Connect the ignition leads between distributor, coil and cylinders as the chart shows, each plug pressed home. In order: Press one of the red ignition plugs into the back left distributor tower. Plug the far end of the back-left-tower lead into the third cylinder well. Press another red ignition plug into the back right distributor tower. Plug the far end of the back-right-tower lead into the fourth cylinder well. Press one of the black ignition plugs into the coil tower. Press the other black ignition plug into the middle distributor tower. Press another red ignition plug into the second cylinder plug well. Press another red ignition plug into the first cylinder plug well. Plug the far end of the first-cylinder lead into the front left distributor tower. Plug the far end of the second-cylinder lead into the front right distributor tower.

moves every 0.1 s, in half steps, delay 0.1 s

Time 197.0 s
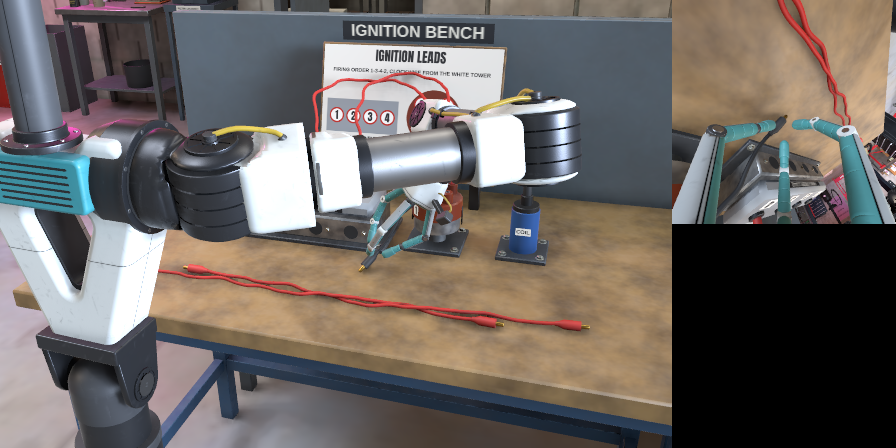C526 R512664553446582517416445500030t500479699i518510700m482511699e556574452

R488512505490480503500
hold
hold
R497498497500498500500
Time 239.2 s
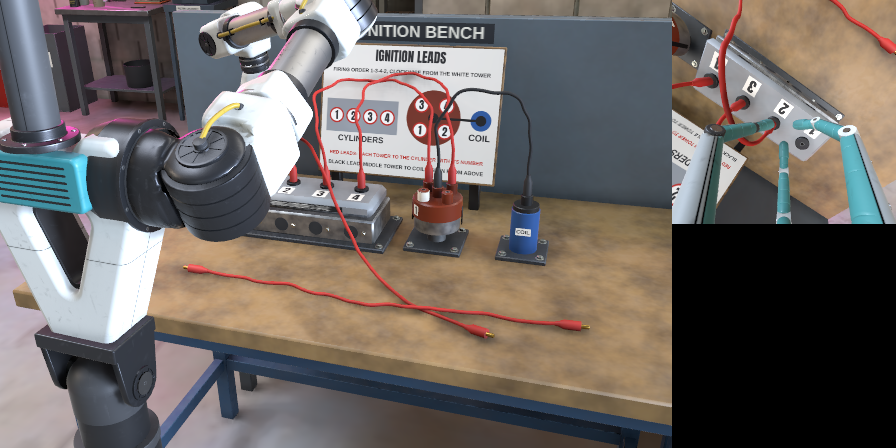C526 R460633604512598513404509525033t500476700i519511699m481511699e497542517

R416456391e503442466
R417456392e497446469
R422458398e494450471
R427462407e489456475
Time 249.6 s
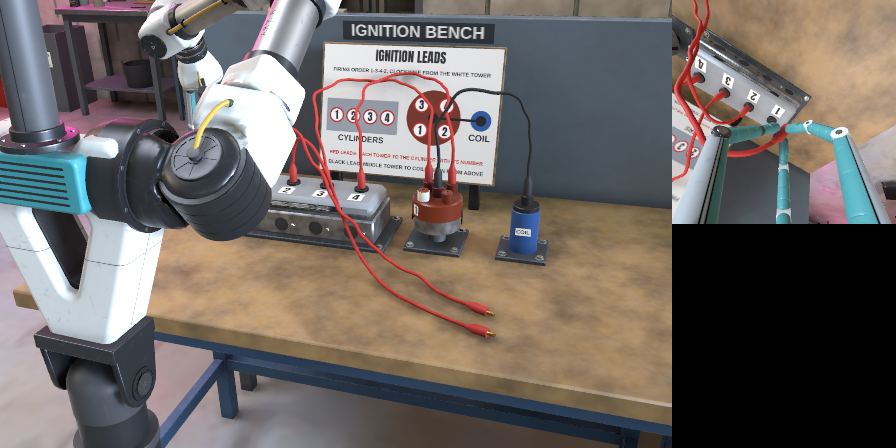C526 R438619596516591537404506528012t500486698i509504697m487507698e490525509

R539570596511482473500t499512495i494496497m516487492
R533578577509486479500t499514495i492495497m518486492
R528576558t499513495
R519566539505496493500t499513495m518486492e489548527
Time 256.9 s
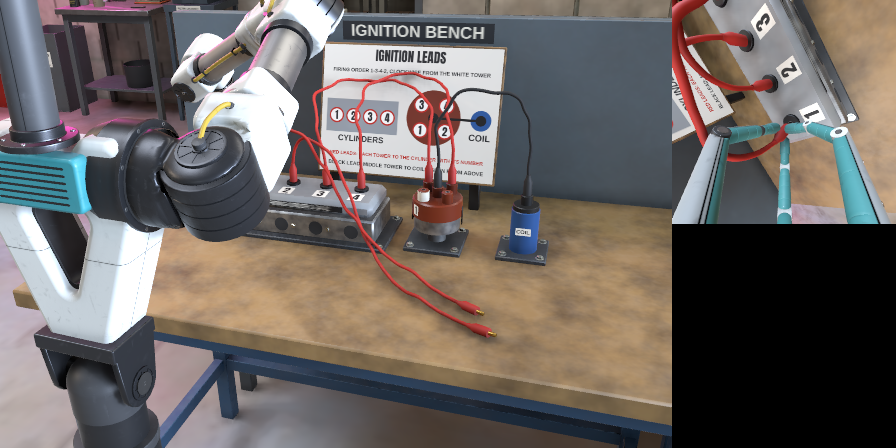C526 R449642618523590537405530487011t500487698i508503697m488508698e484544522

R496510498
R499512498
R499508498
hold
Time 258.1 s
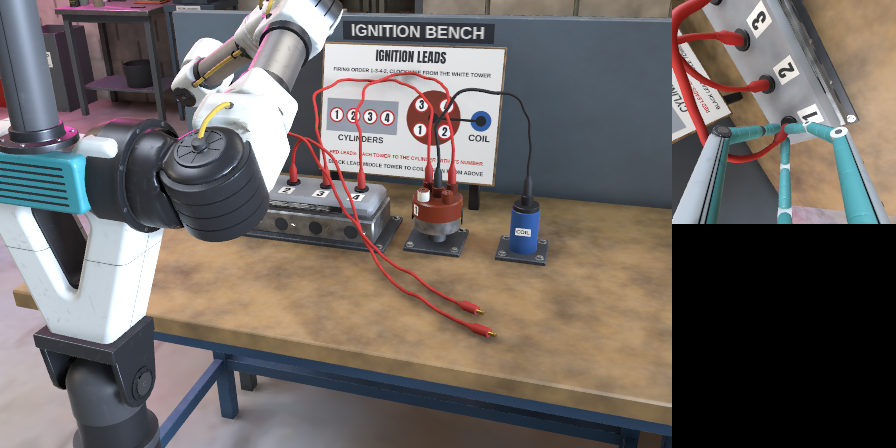C526 R449644618523590537405530487010t500488698i508503696m489509698e484545522

R500522500
R500522500
R500524503
R500524503
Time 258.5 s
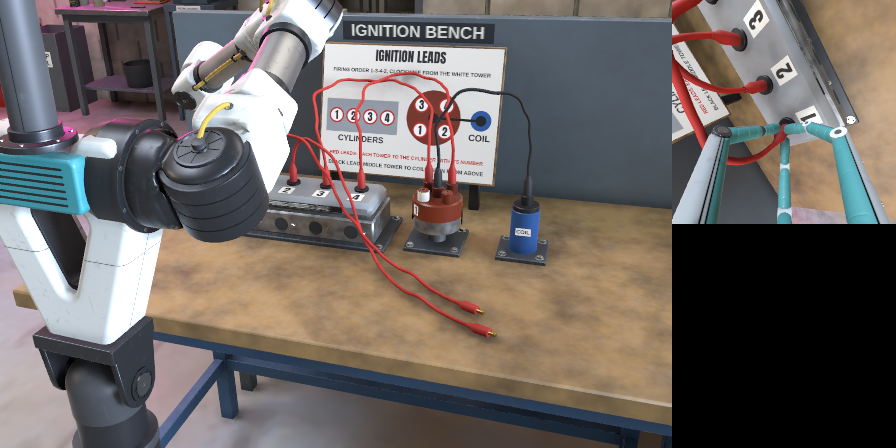C526 R449646618523590538405530487010t500488698i507503696m489508698e484546523

R500524503
hold
R498512501
R498506501
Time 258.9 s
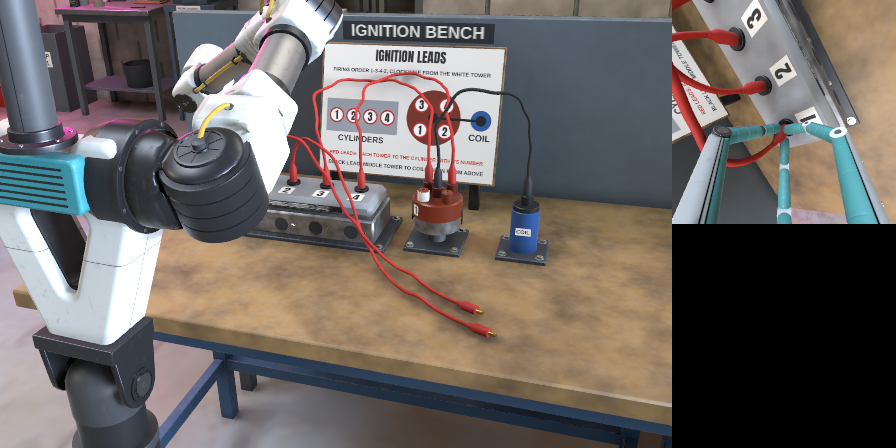C526 R449647618523590538405530487009t500488698i506502696m488508698e484547523

R498498501
R498490501
R498488501
hold
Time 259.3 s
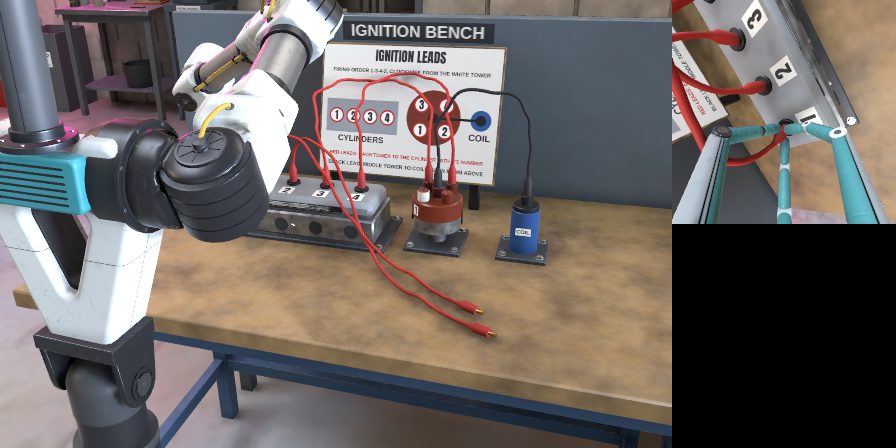C526 R449647618523590537405529487010t500488698i507503696m488508698e484546523

hold
R497490500
hold
hold
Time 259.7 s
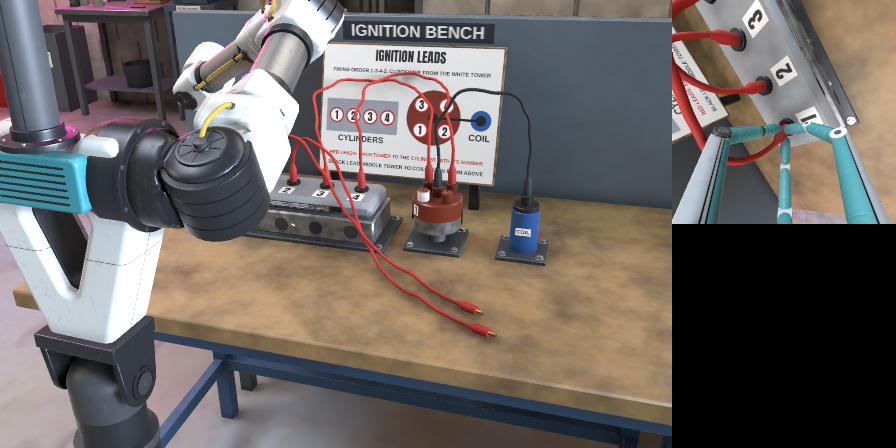C526 R449646618523590537405529487010t500489698i507503697m489509698e484546523

R497494500t500521492i477487488m528481486
R495492497t500509497i490495496m515489494e496494498
R491480489t500495501i506504502m499498500
R488462476t500491502i511507503m493501501
R487446453t500490502i513509503m492502501
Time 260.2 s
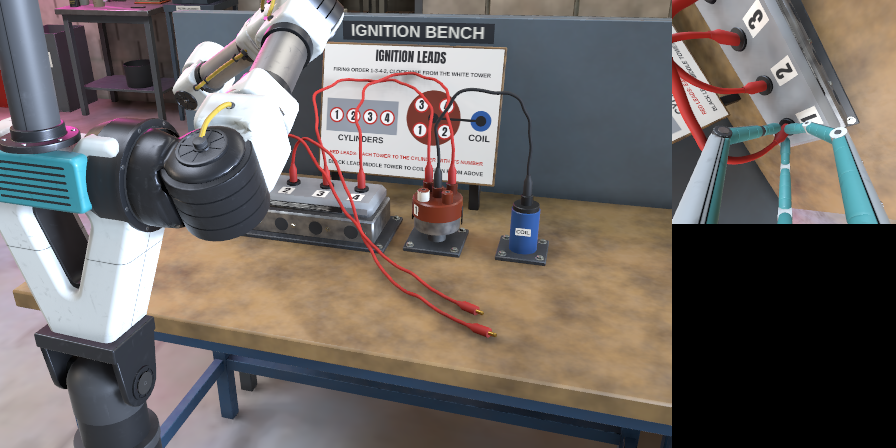C526 R449646618523590537405529487012t500487698i508503697m488509699e484545522

R492440428t500493501i508505502m493503501
R502442407t500498500i502501500m498501500e541432452
R510446387e550426442
R517448374t500502500e555424432
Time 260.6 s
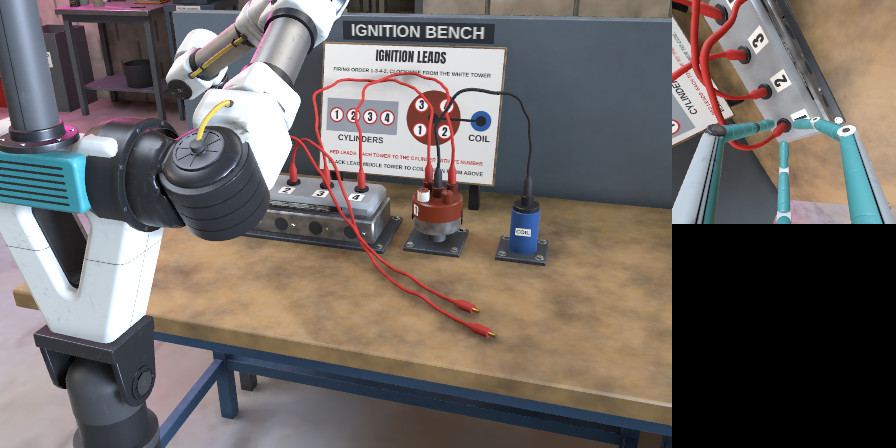C526 R448637609523590538405530487033t500477700i520511700m481511700e488537517

R519448367t500501500
R520448368
R520450368
R518452375e551446423
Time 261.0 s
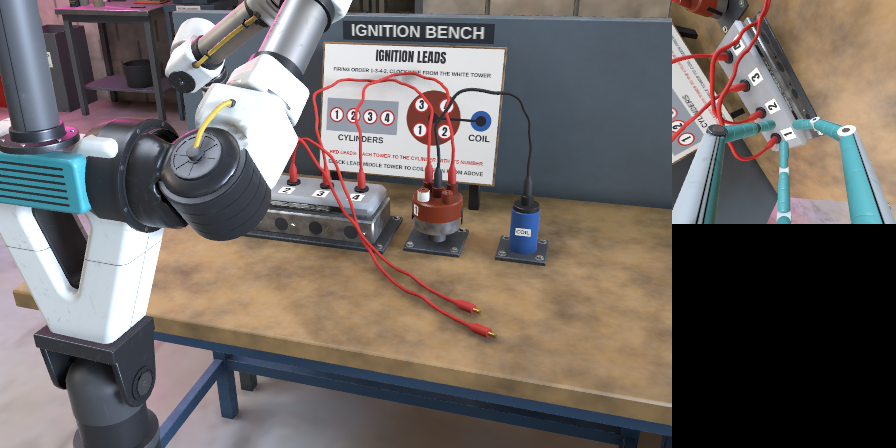C526 R451629589523590538405530487031t500478700i519511700m481511699e497524506

R516456385e543452427
R513462403e535460436
R510470421
R506480448
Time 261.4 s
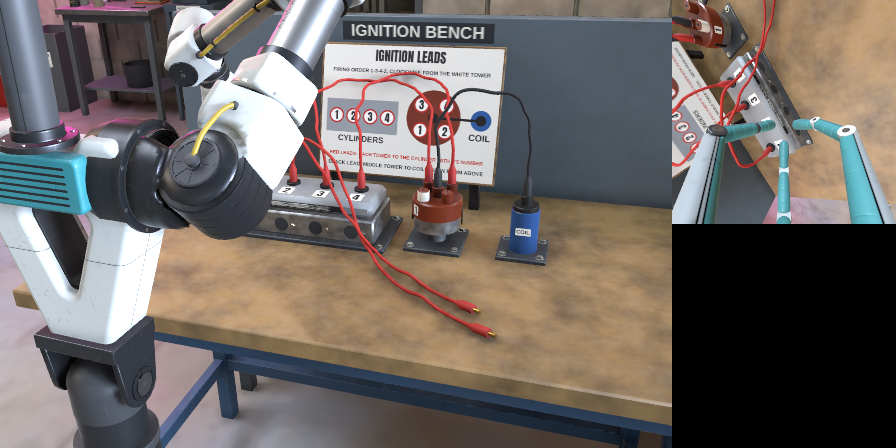C526 R454622571523590538405530487031t500478700i519511700m481511699e504516494

hold
hold
hold
hold
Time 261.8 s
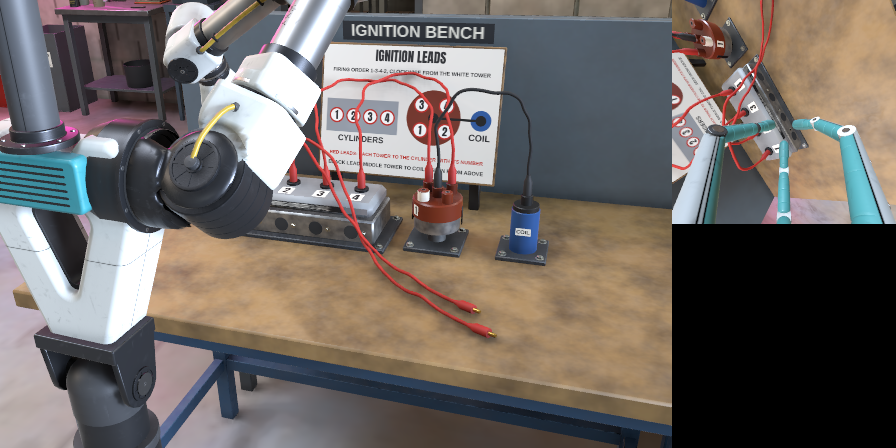C526 R456620564523590537405530487031t500478700i519511700m481511699e507514490

R510502494494496500500
R527506485487492498500
R549510477479486497500
R564514470471484496500
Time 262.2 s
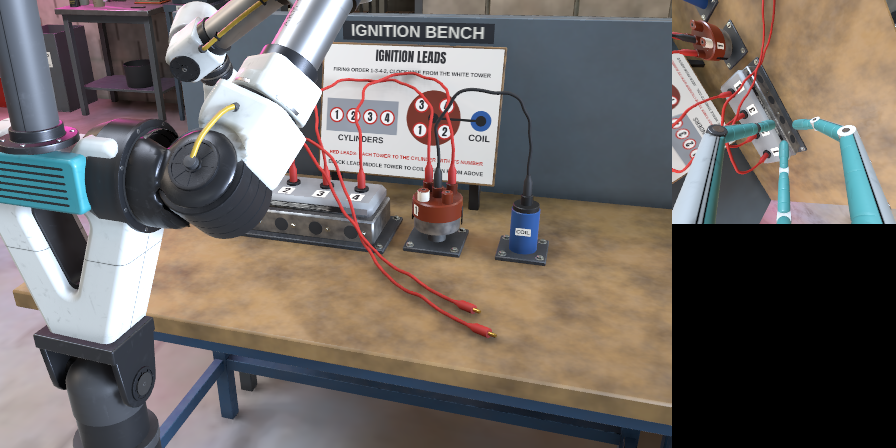C526 R458620563523591535406530484031t500478700i519511700m481511699e508515490

R578518463465480496500e555524475
R587522458461478494500e555526475
R593524455458476494500e552530477
R595526454456474495500e547534481
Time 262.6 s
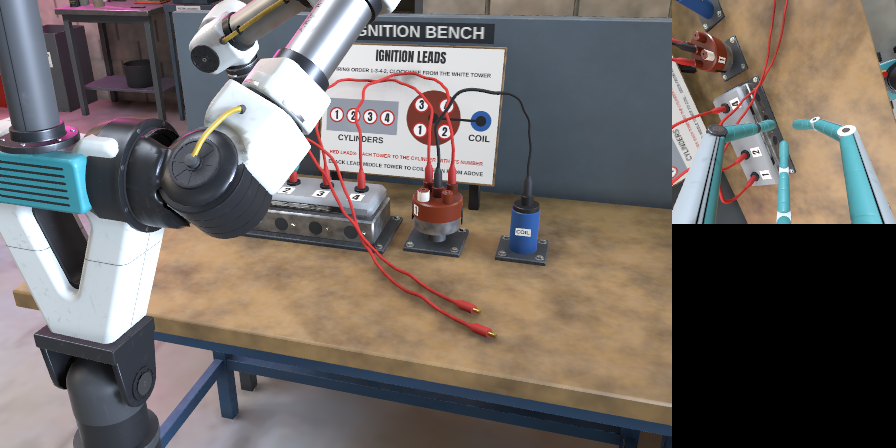C526 R471624556522596520409528468031t500478700i519511700m481511699e516518486

R595526454455474493500
R595526454455474493500
R595526454455474493500
R595526454455474493500e528532500
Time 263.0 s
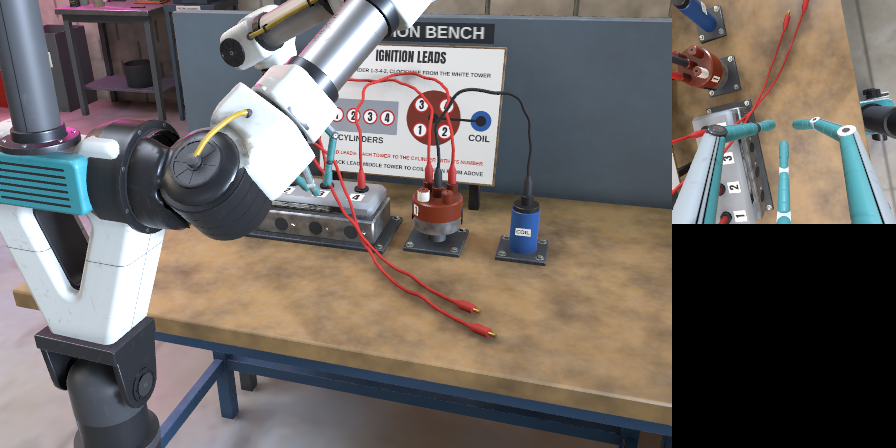C526 R487628548524597499416520450031t500478700i519511700m481511699e523523483

R595526454455474493500e525532502
R593528453457476492500e531544505
R593528453457476492500e536558506
R595530451457476492500
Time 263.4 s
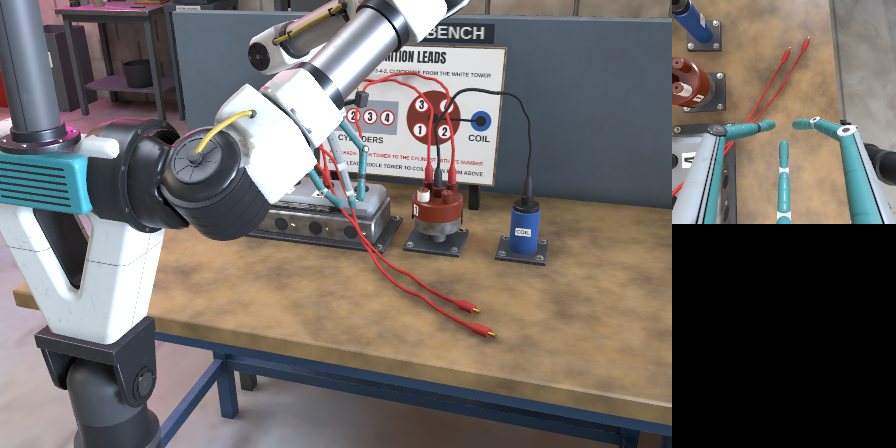C526 R502633540528594480424509435031t500478700i519511700m481511699e528528483

R596532453455474493500
R595536451455474493500
R595544451455474493500e514540514
R597552450457474492500
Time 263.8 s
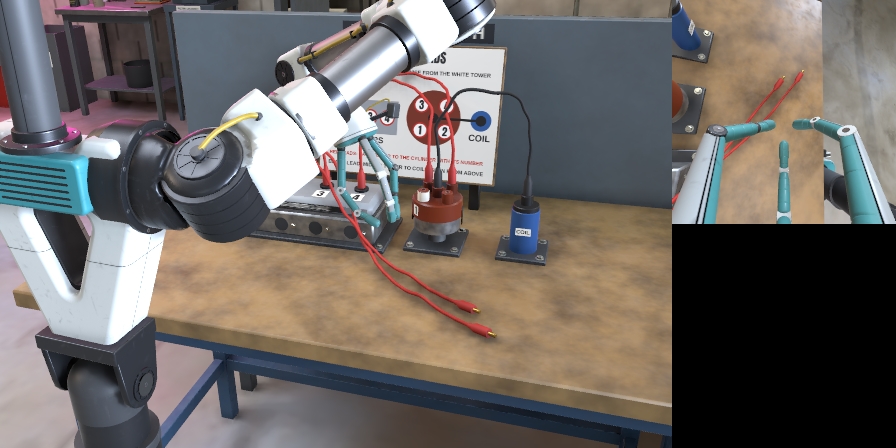C526 R518638531535586462434494425031t500478700i519511700m481511699e533537484

R598562449458474494500
R598572449458474494500
R597582450458476494500e511564525
R592586451461476494500e511570525
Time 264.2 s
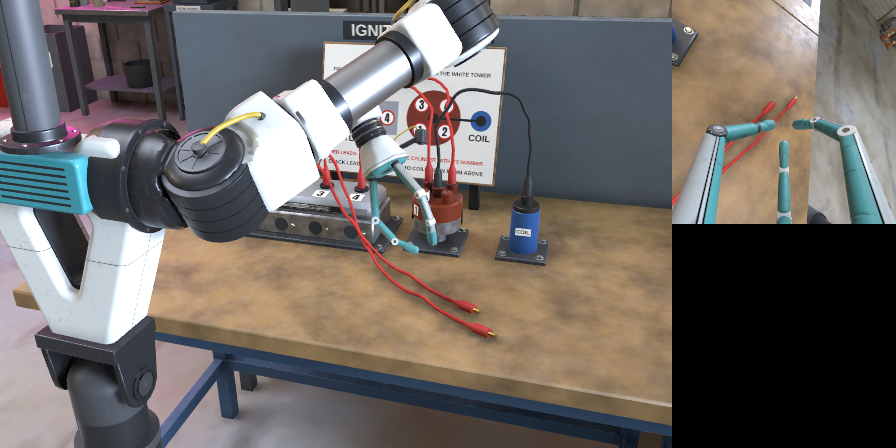C526 R535647522543574449445477420031t500478700i519511700m481511699e535544487

R579584457466480494500e517582517
R567576462472482495500e522582505
R552562469481486495500
R539548478486490496500
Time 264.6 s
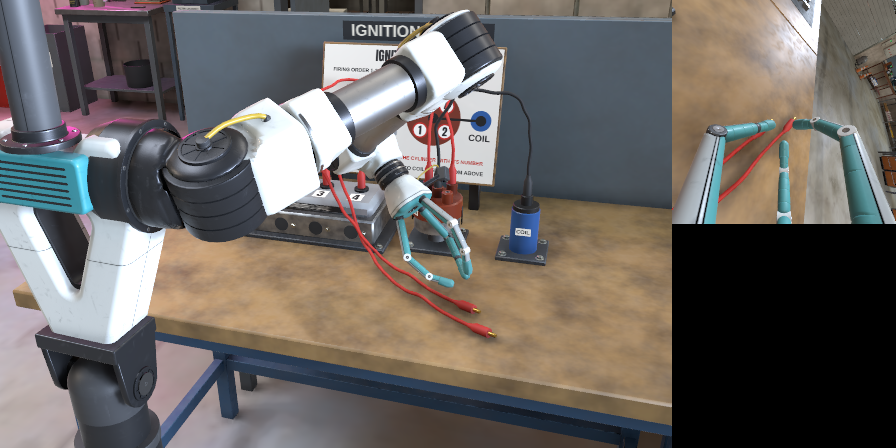C526 R549660515551563441453463420031t500478700i519511700m481511699e537556490

R522526486
R509512492496496498500
hold
hold
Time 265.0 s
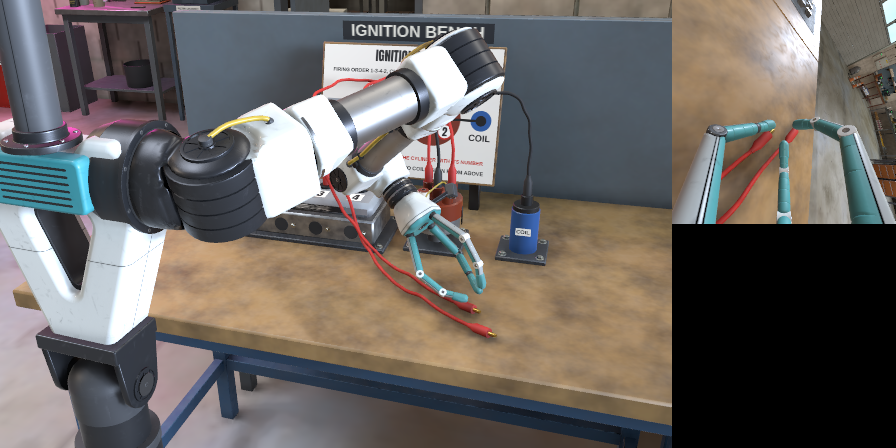C526 R553665513554559440455460420031t500478700i519511700m481511699e538562490

hold
R495504504
R492512509500502500500
R489522515500504500500
R489530517500506500500
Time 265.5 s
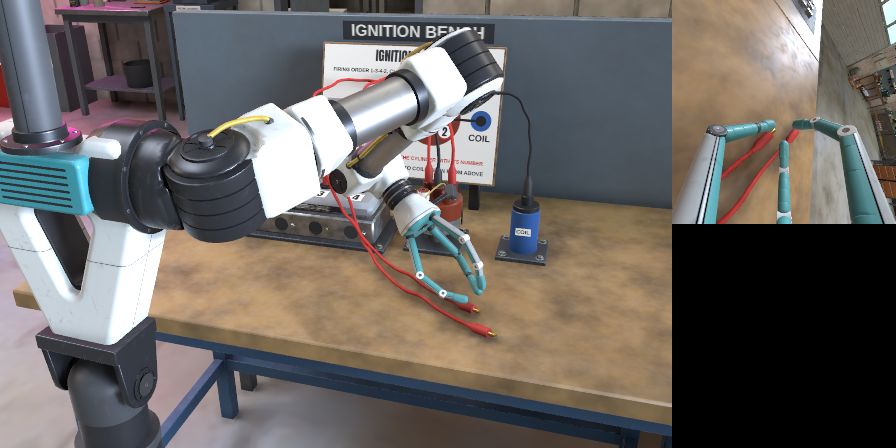C526 R553666514554559440455460420031t500478700i519511700m481511699e538563491

R490534516
R492536512
R494532508
R494526502e500530506
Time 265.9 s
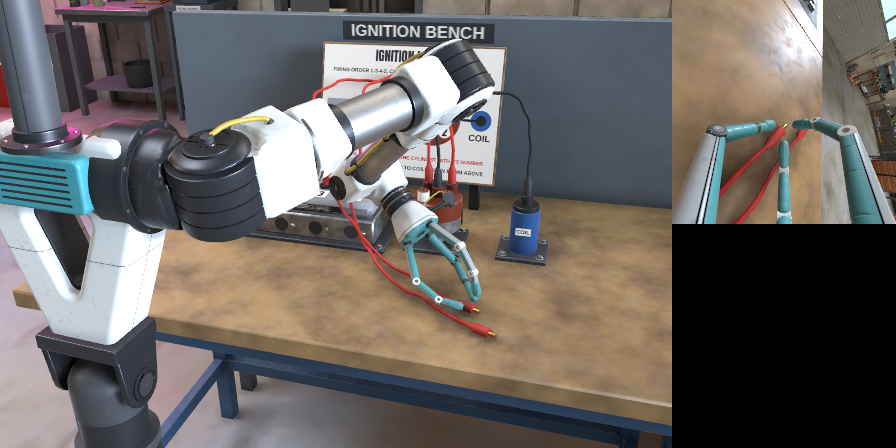C526 R552671516552559438453459422031t500478700i519511700m481511699e536567495

R497516500
hold
Rt500500501i497499500m501497500
Rt500502500i494497499m504495499
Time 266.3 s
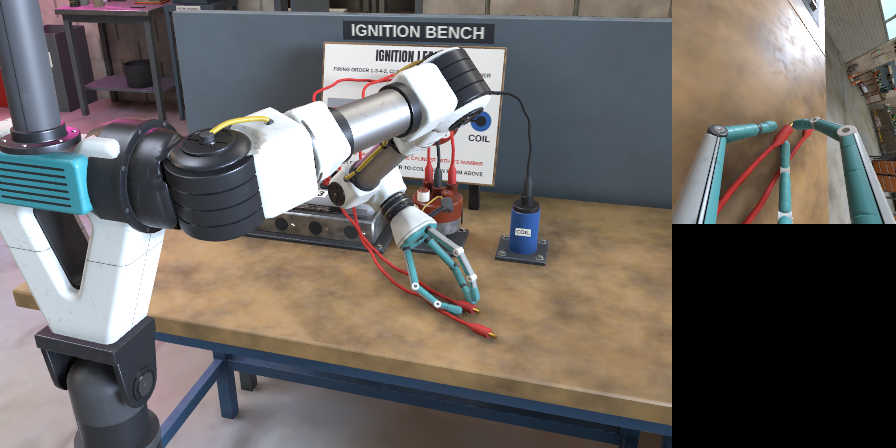C526 R551674517553558438453460421029t500481699i519511700m482513699e535570496

Rt500508498i487493496m512490496
Rt500514496i481489493m518486493
Rt500496501i502501501m496499501
Rt500501500i498499500m502495499
